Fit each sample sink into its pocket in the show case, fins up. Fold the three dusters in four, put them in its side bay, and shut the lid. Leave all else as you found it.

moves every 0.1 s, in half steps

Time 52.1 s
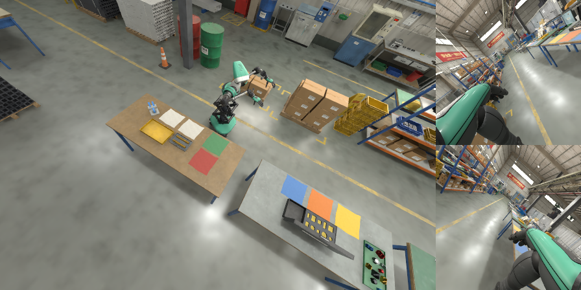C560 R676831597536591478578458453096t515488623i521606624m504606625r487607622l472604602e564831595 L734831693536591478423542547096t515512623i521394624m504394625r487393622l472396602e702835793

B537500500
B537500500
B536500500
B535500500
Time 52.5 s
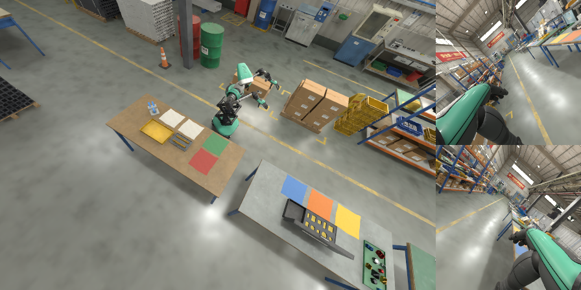C560 R690831589536591478578458453096t515488623i521606624m504606625r487607622l472604602e578831586 L748831685536591478423543547096t515512623i521394624m504394625r487393622l472396602e716835784

B534500500
B533500500
B532500500
B531500500
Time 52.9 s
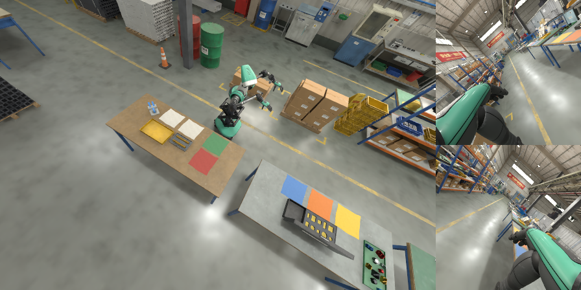C560 R702831581536591478578458453096t515488623i521606624m504606625r487607622l472604602e590831579 L760831678536591478423542547096t515512623i521394624m504394625r487393622l472396602e728835777

B529500500
B528500500
B527500500
B526500500
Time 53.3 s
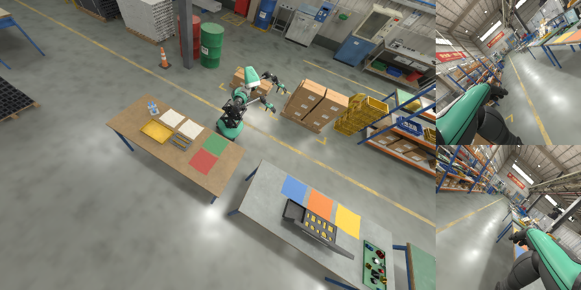C560 R713831575536591478578458453096t515488623i521606624m504606625r487607622l472604602e601831573 L771831671536591478423542547096t515512623i521394624m504394625r487393622l472396602e738835770

B525500500
B523500500
B522500499
B520500499
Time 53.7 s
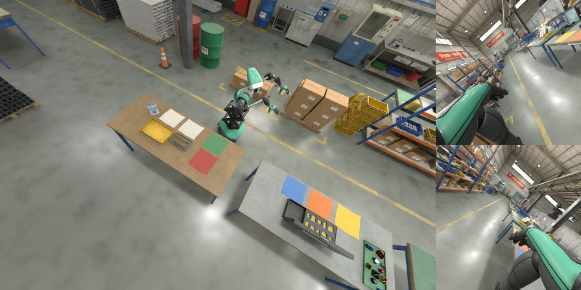C560 R722831570536591478578458453096t515488623i521606624m504606625r487607622l472604602e609831567 L780831666536591478423542547096t515512623i521394624m504394625r487393622l472396602e747835765

B519500500
B518500501
B516500500
B515500500
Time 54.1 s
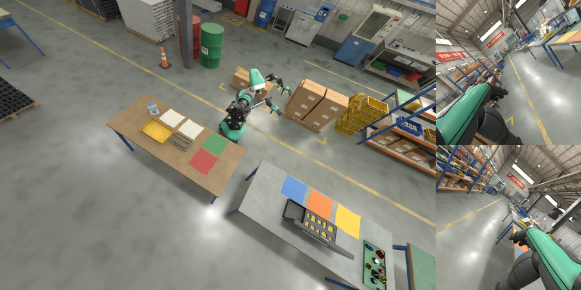C560 R728831566536591478578458453096t515488623i521606624m504606625r487607622l472604602e616831563 L786831662536591478423542547096t515512623i521394624m504394625r487393622l472396602e754835761

B513500500
B512500500
B510500500
B509500500
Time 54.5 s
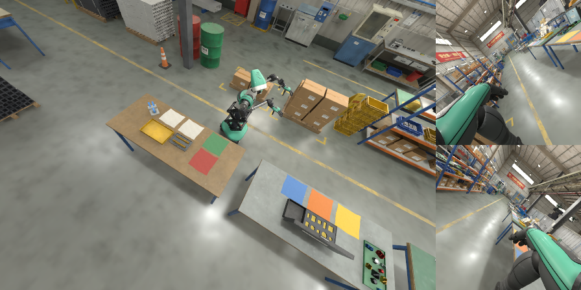C560 R733831563536591478578458453096t515488623i521606624m504606625r487607622l472604602e621831561 L791831659536591478423542547096t515512623i521394624m504394625r487393622l472396602e758835758

B507500500
B506500500
B504500500
B503500500
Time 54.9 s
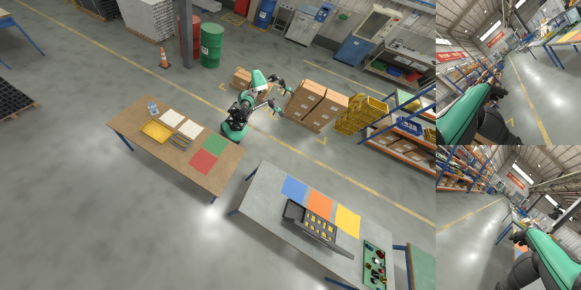C560 R735831562536591478578458453096t515488623i521606624m504606625r487607622l472604602e623831559 L793831658536591478423542547096t515512623i521394624m504394625r487393622l472396602e761835757

hold
hold
B502500500
B504500500
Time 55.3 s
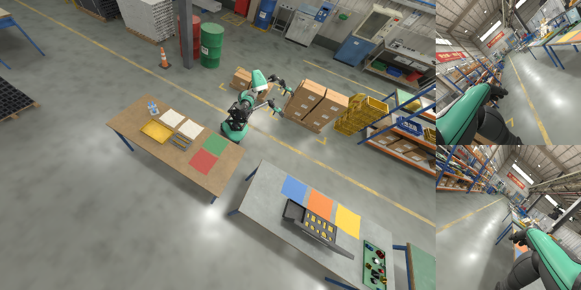C560 R735831561536591478577458453096t515488623i521606624m504606625r487607622l472604602e623831559 L793831658536590478423543547096t515512623i521394624m504394625r487393622l472396602e761835757

B505500500
B507500500
B509500500
B510500500
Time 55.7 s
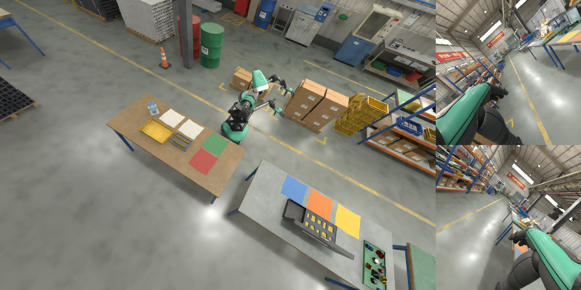C560 R738831560536591478577458453096t515488623i521606624m504606625r487607622l472604602e626831557 L796831656536590478423543547096t515512623i521394624m504394625r487393622l472396602e764835755

B511500500
B513500500
B515500500
B517500500
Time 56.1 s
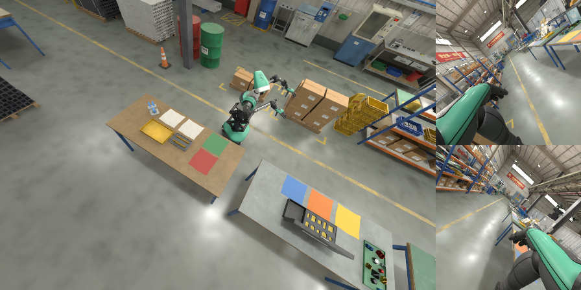C560 R742831557536591478577458453096t515488623i521606624m504606625r487607622l472604602e631831555 L801831653536590478423543547096t515512623i521394624m504394625r487393622l472396602e768835752

B518500500
B519500500
B521500500
B522500500
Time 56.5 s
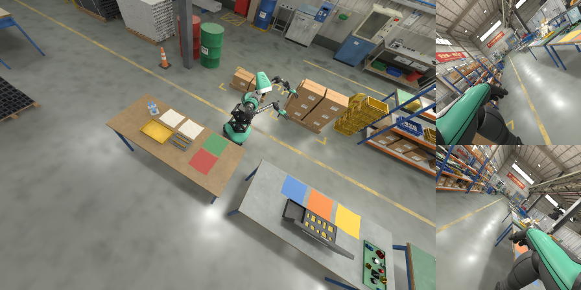C560 R750831553536591478577458453096t515488623i521606624m504606625r487607622l472604602e638831550 L808831649536591478423543547096t515512623i521394624m504394625r487393622l472396602e776835748

B523500500
B525500500
B527500500
B528500500
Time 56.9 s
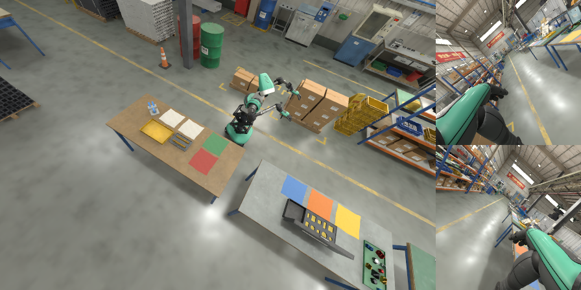C560 R759831547536591478577458453096t515488623i521606624m504606625r487607622l472604602e647831545 L817831643536590478423543547096t515512623i521394624m504394625r487393622l472396602e785835742

B529500500
B530500499
B531500499
B533500500
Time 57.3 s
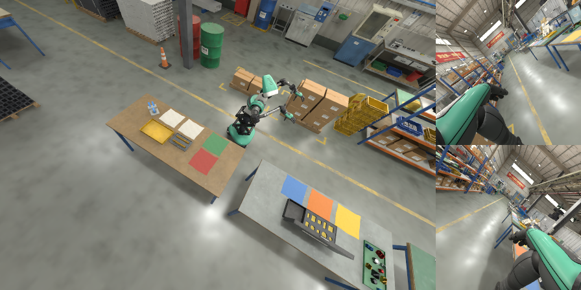C560 R770831540536591478577458453096t515488623i521606624m504606625r487607622l472604602e658831538 L828831636536591478423543547096t515512623i521394624m504394625r487393622l472396602e796835736

B534500501
B535500500
B536500500
B537500500
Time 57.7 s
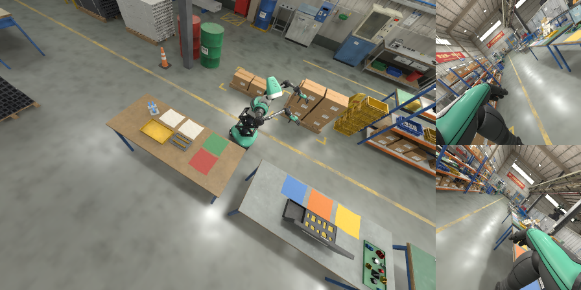C560 R781831533536591478577458453096t515488623i521606624m504606625r487607622l472604602e671831530 L839831630536591478423542547096t515512623i521394624m504394625r487393622l472396602e809835728

B538500500
B539500500
B540500500
B541500500
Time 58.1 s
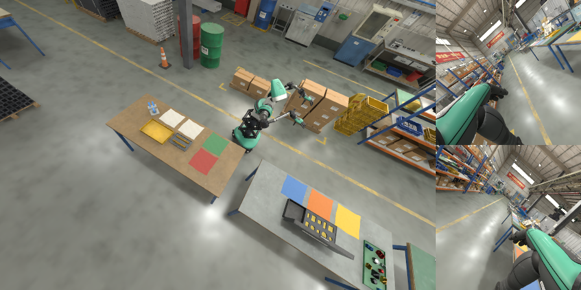C560 R797831524536591478577458453096t515488623i521606624m504606625r487607622l472604602e685831521 L855831620536591478423543547096t515512623i521394624m504394625r487393622l472396602e823835719

B541500499
B542499500
B543500500
B543500500
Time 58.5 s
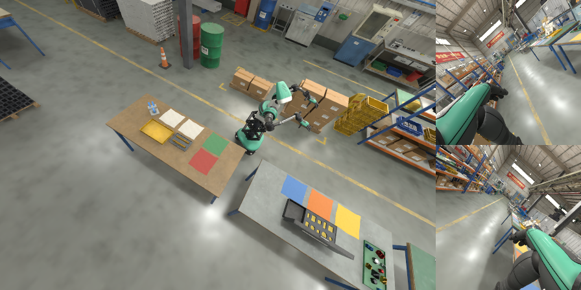C560 R813831514536591478577458453096t515488623i521606624m504606625r487607622l472604602e701831512 L871831610536590478423543547096t515512623i521394624m504394625r487393622l472396602e839835709

B544500499
B545500500
B545500500
B545500500
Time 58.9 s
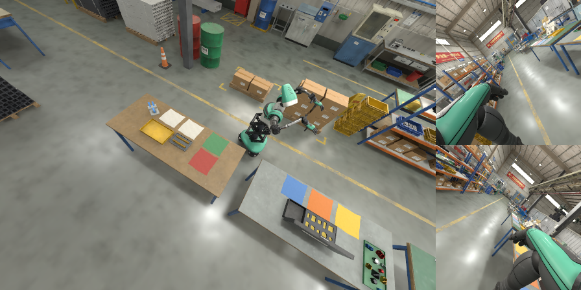C560 R829831504536591478577458453096t515488623i521606624m504606625r487607622l472604602e717831502 L888831600536591478423542547096t515512623i521394624m504394625r487393622l472396602e855835699

B545500500
B546500500
B546500500
B547500500
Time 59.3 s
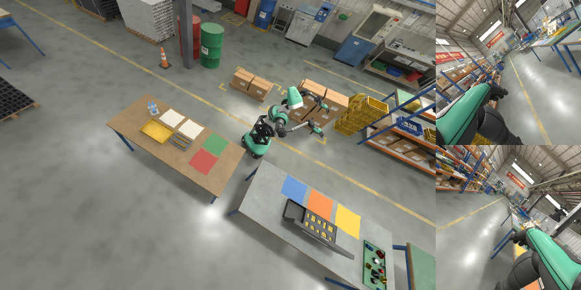C560 R846831494536591478577458453096t515488623i521606624m504606625r487607622l472604602e734831492 L904831590536591478423543547096t515512623i521394624m504394625r487393622l472396602e872835689

B546500500
B546500500
B546500500
B547500500
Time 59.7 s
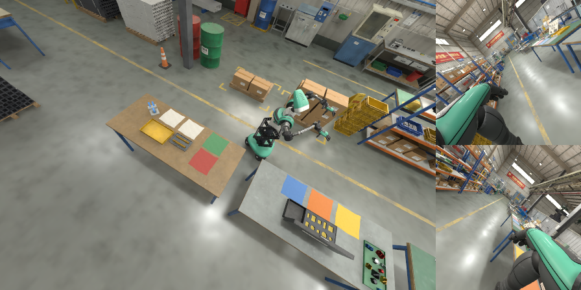C560 R863831483536591478577458453096t515488623i521606624m504606625r487607622l472604602e751831481 L922831579536591478423542547096t515512623i521394624m504394625r487393622l472396602e890835679

B547500500
B546500500
B546500500
B546500499
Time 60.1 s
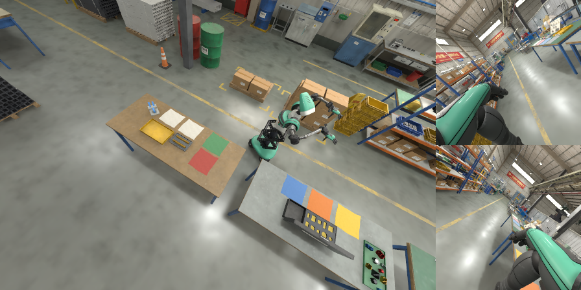C560 R881831473536591478577458453096t515488623i521606624m504606625r487607622l472604602e769831471 L939831569536591478423542547096t515512623i521394624m504394625r487393622l472396602e907835668

B545500499
B545500500
B545500500
B544500500
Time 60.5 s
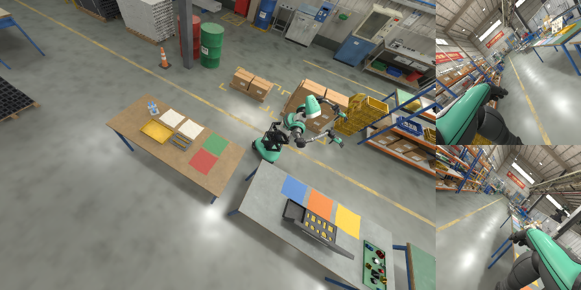C560 R897831463536591478577458453096t515488623i521606624m504606625r487607622l472604602e785831460 L956831559536591478423543547096t515512623i521394624m504394625r487393622l472396602e924835658

B543500500
B543500500
B542500500
B541500500
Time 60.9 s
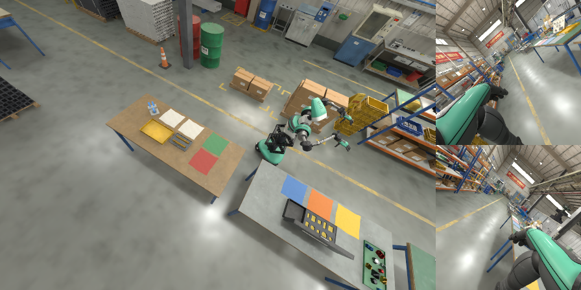C560 R913831453536591478577458453096t515488623i521606624m504606625r487607622l472604602e801831451 L972831549536591478423542547096t515512623i521394624m504394625r487393622l472396602e940835648

B541500500
B540500500
B539500500
B538500500
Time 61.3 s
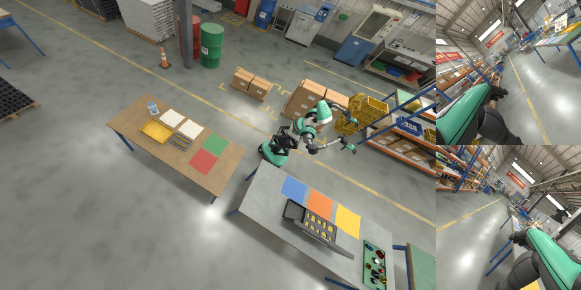C560 R928831444536591478577458453096t515488623i521606624m504606625r487607622l472604602e816831442 L987831540536591478423542547096t515512623i521394624m504394625r487393622l472396602e954835639

B537500500
B536500500
B535500500
B534500500
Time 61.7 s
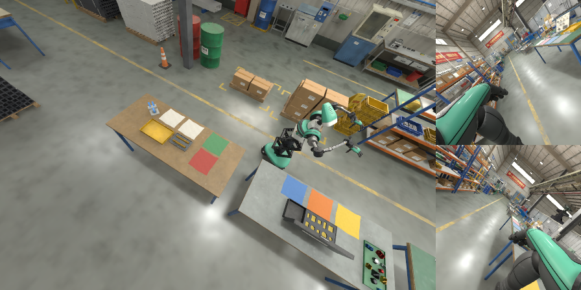C560 R941831436536591478577458453096t515488623i521606624m504606625r487607622l472604602e829831434 L999831532536591478423542547096t515512623i521394624m504394625r487393622l472396602e968835631

B533500500
B532500500
B531500500
B529500500
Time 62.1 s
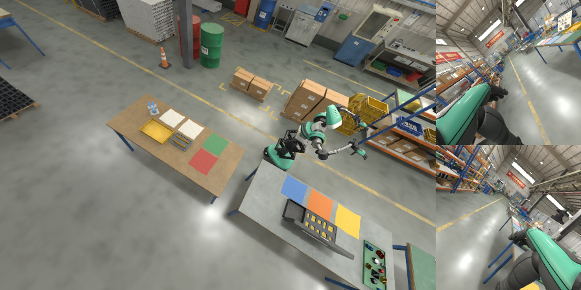C560 R953831428536591478577458453096t515488623i521606624m504606625r487607622l472604602e841831426 L999831524536591478423542547096t515512623i521394624m504394625r487393622l472396602e980835624

B528500500
B526500500
B525500500
B524500500
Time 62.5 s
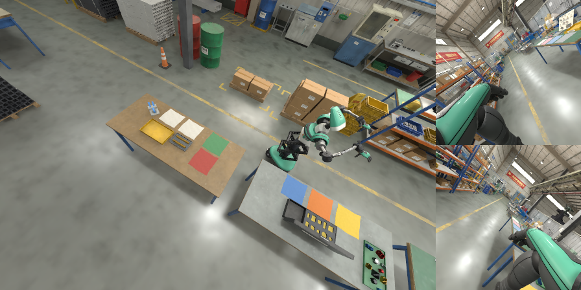C560 R963831422536591478577458453096t515488623i521606624m504606625r487607622l472604602e851831420 L999831518536591478423542547096t515512623i521394624m504394625r487393622l472396602e990835618

B523500499
B521500499
B519500500
B518500501
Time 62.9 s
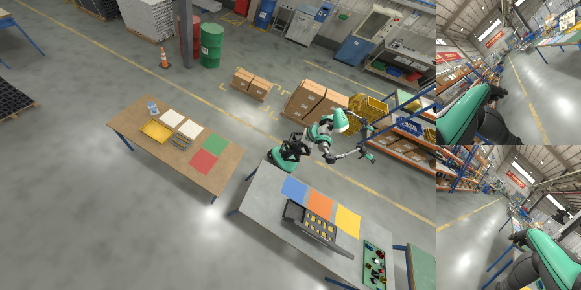C560 R971831417536591478577458452096t515488623i521606624m504606625r487607622l472604602e859831416 L999831513536591478423542547096t515512623i521394624m504394625r487393622l472396602e998835613

B516500500
B515500500
B513500500
B512500500
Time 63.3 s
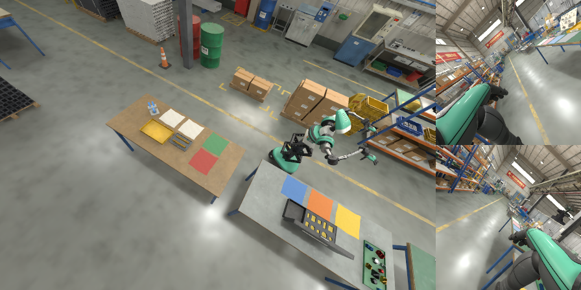C560 R977831414536591478577458453096t515488623i521606624m504606625r487607622l472604602e865831412 L999831510536591478423542547096t515512623i521394624m504394625r487393622l472396602e999835609

B510500500
B509500500
B507500500
B506500500
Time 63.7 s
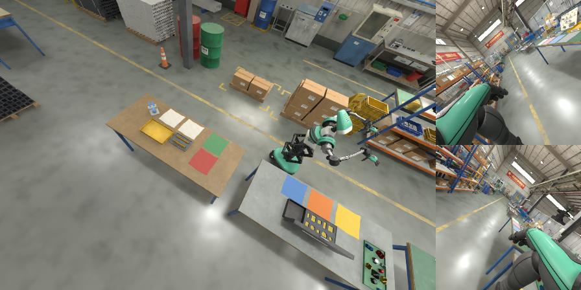C560 R980831412536591478577458453096t515488623i521606624m504606625r487607622l472604602e868831410 L999831508536591478423542547096t515512623i521394624m504394625r487393622l472396602e999835607

hold
B502500500
hold
hold
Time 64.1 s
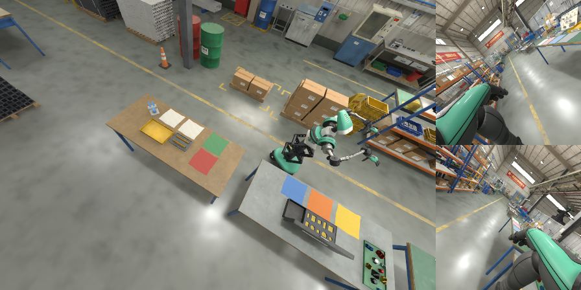C560 R981831411536591478577458453096t515488623i521606624m504606625r487607622l472604602e869831409 L999831507536591478423542547096t515512623i521394624m504394625r487393622l472396602e999835607

hold
hold
B502501498
B504501495
B507502491
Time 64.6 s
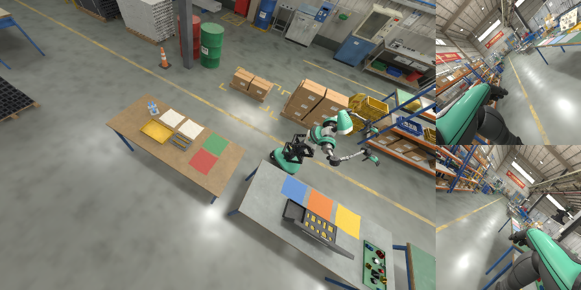C560 R980831411536591478577458452096t515488623i521606624m504606625r487607622l472604602e869831410 L999831507536590478423543548096t515512623i521394624m504394625r487393622l472396602e999835606

B509503488
B512504485
B514505483
B517505480
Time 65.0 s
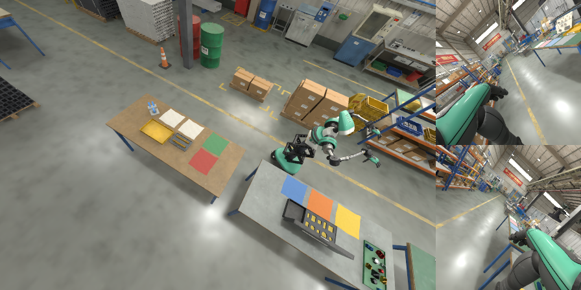C560 R980831407535591476575458449096t515488623i521606624m504606625r487607622l472604602e869831410 L999831500535590476425543551096t515512623i521394624m504394625r487393622l472396602e999835600

B519506477
B521506474
B523507471
B526508468
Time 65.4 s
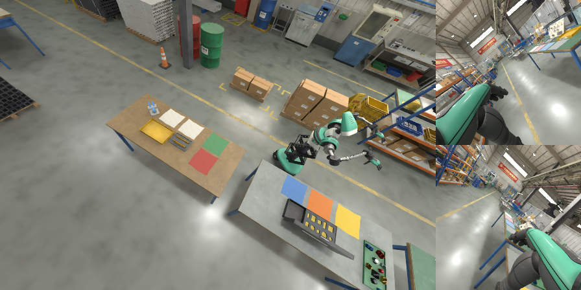C560 R980831399533591474571458443096t515488623i521606624m504606625r487607622l472604602e869831411 L999831487533591473429543557096t515512623i521394624m504394625r487393622l472396602e999835589

B528509465
B529509463
B531509461
B533510459
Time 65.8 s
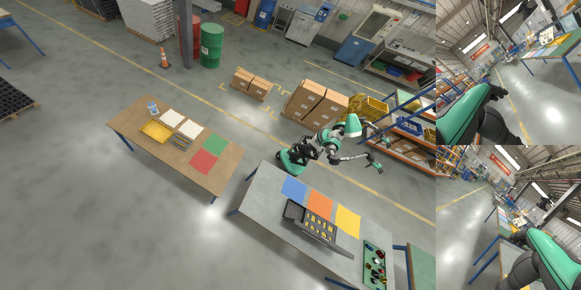C560 R978831388530591470564458436096t515488623i521606624m504606625r487607622l472604602e869831412 L999831468530591470436542564096t515512623i521394624m504394625r487393622l472396602e999835571

B535510457
B537511455
B539511453
B540511451
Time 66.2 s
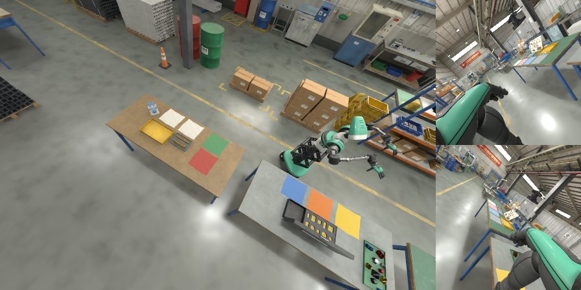C560 R974831375526591466555458428096t515488623i521606624m504606625r487607622l472604602e869831414 L999831443526591466445543572096t515512623i521394624m504394625r487393622l472396602e999835547

B541511449
B542512448
B543513447
B543513446
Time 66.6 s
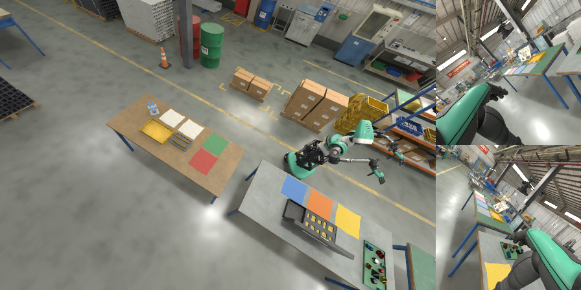C560 R967831361520591463543458420096t515488623i521606624m504606625r487607622l472604602e869831416 L999831414520591463457542580096t515512623i521394624m504394625r487393622l472396602e999835516

B544512445
B545512444
B546513443
B547513443
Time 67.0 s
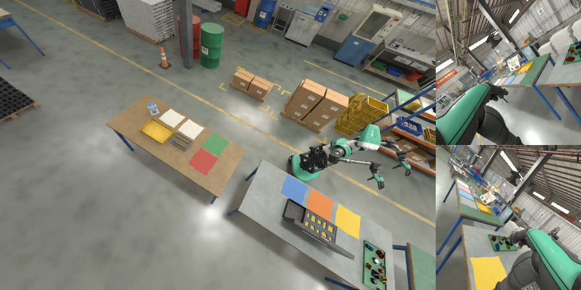C560 R957831347514591460529458414096t515488623i521606624m504606625r487607622l472604602e870831418 L999831383514591460471542586096t515512623i521394624m504394625r487393622l472396602e999835479

B547513443
B546513443
B546513443
B546513443
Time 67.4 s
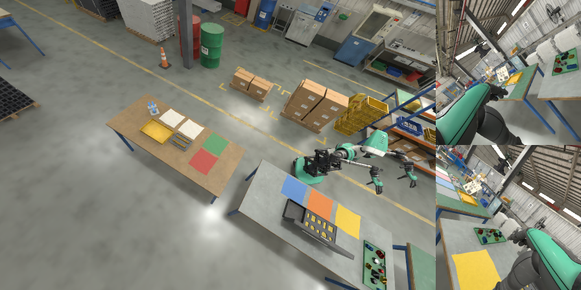C560 R945831335506591458513458410096t515488623i521606624m504606625r487607622l472604602e871831419 L999831352506591458487542590096t515512623i521394624m504394625r487393622l472396602e999835440

B546513443
B545513444
B545513445
B544512446
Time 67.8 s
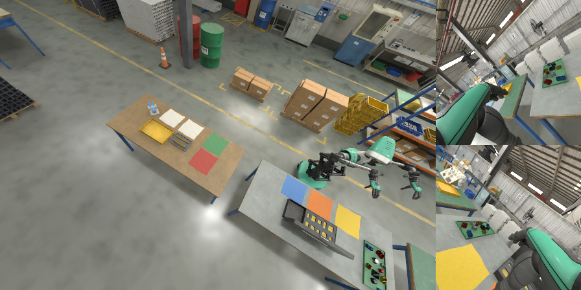C560 R931831325499591458498458409096t515488623i521606624m504606625r487607622l472604602e872831421 L999831323499591458502542591096t515512623i521394624m504394625r487393622l472396602e999835400

B543512447
B542512448
B541512449
B540511451
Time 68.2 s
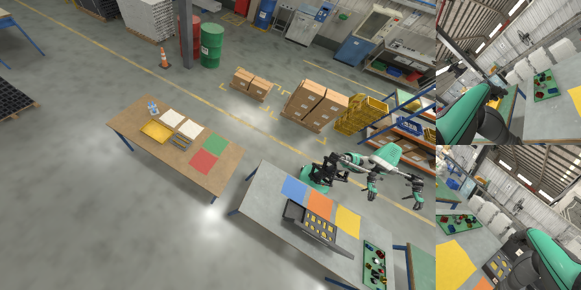C560 R916831318493591459484458411096t515488623i521606624m504606625r487607622l472604602e874831422 L999831298493591458516542589096t515512623i521394624m504394625r487393622l472396602e999835364

B538511453
B536511455
B535510457
B534510459
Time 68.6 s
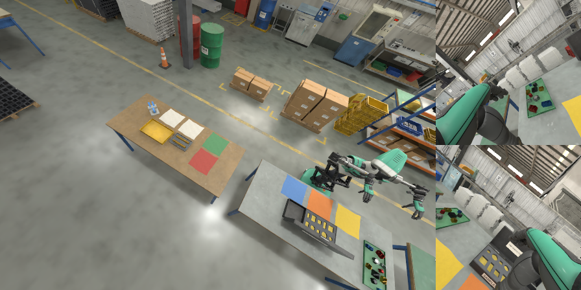C560 R903831314487591460472458414096t515488623i521606624m504606625r487607622l472604602e875831423 L999831279487591460528542586096t515512623i521394624m504394625r487393622l472396602e999835333

B532509461
B529509463
B527508465
B525508468
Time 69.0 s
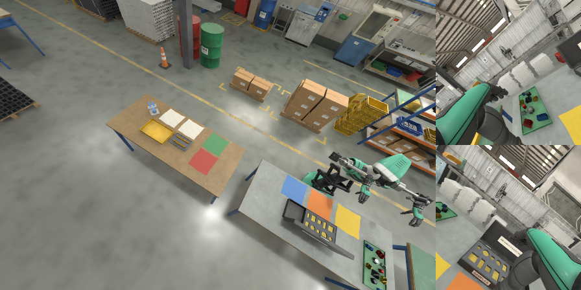C560 R892831312483591462462458418096t515488623i521606624m504606625r487607622l472604602e876831423 L994831265482591461538542582096t515512623i521394624m504394625r487393622l472396602e999835309

B524507471
B521507474
B519506477
B517505479
